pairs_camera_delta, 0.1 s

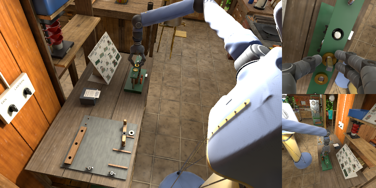R -33 -251 1499, -3 72 69, 99 -5 9, 29, tips 0 -28 176, 15 22 177, -15 26 178. Base. Camera 1116, 7 -68 -73

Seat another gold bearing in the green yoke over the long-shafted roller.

position x=+0 y=+0 z=+0 grip=+4 thumb thumb_x=+0 thumb_y=-2 thumb_z=+0 index index_x=+0 index_y=+4 index_z=+0 middle middle_x=+0 middle_y=+3 middle_z=+0
